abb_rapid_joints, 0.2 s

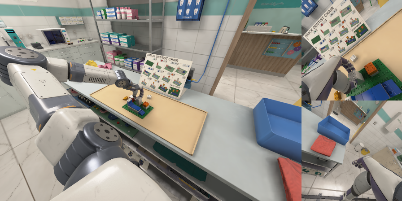R joints -50 79 98 115 94 -100 15, 349 -487 307, 0 0 -100, 100 0 0, 96, tips 15 -12 123, 21 106 124, 4 106 125, -13 107 122, -28 104 102. L joints 40 115 -64 113 78 -29 33, 392 573 73, 3 1 -100, -96 -28 -3, 25, tips 15 -28 124, 24 -68 125, 7 -68 125, -10 -43 56, -22 -42 51. Torso joints 655. Base. Head 52 39. Camera 101 65 518, 48 61 -63, 78 -62 0
T_ROB_R: MoveAbsJ [-50.2,79.2,98.3,115.3,94.4,-100.1,14.9], vmax, fine, tool0;
T_ROB_R: g_MoveTo 96.0;
T_ROB_R: Set_thumb [14.9,-12.0,123.1];
T_ROB_R: Set_index [21.1,105.6,124.2];
T_ROB_R: Set_middle [3.9,106.3,125.3];
T_ROB_R: Set_ring [-12.6,106.7,121.6];
T_ROB_R: Set_little [-28.1,104.4,102.2];
T_ROB_L: MoveAbsJ [40.4,115.1,-63.8,113.4,77.9,-28.9,33.3], vmax, fine, tool0;
T_ROB_L: g_MoveTo 25.2;
T_ROB_L: Set_thumb [15.0,-27.8,123.7];
T_ROB_L: Set_index [24.3,-67.8,125.0];
T_ROB_L: Set_middle [6.9,-68.2,124.7];
T_ROB_L: Set_ring [-10.4,-43.0,56.1];
T_ROB_L: Set_little [-22.0,-42.2,50.6];
Set_torso [655.3];
Set_base [0.0,0.0,0.0];
Set_head [51.6,39.1];

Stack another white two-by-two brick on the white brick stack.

T_ROB_R: MoveAbsJ [-50.2,79.6,98.3,115.3,94.3,-100.3,15.2], vmax, fine, tool0;
T_ROB_L: MoveAbsJ [40.2,114.8,-64.0,113.0,78.5,-29.0,32.7], vmax, fine, tool0;
T_ROB_L: g_MoveTo 11.7;
T_ROB_L: Set_thumb [15.6,-31.8,122.7];
T_ROB_L: Set_index [23.8,-65.9,124.5];
T_ROB_L: Set_middle [6.8,-66.2,124.2];
T_ROB_L: Set_ring [-10.8,-42.5,55.8];
T_ROB_L: Set_little [-21.5,-41.7,50.8];
Set_base [0.0,-0.1,0.0];
